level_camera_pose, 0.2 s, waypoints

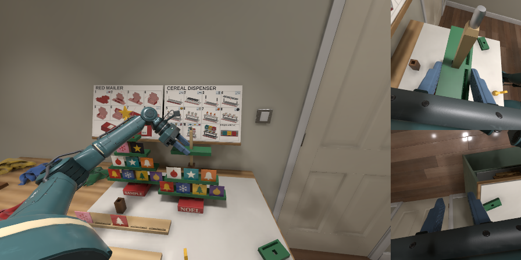R 427 324 10, -1 98 18, -100 -1 1, 42. L -33 266 495, 75 66 -8, -10 0 -99, 49. Base. Head 31 20. Camera 582, 0 34 94, 100 0 0
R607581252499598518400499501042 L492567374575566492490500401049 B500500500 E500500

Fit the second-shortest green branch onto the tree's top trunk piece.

L492577374574566493490501401040 E499500
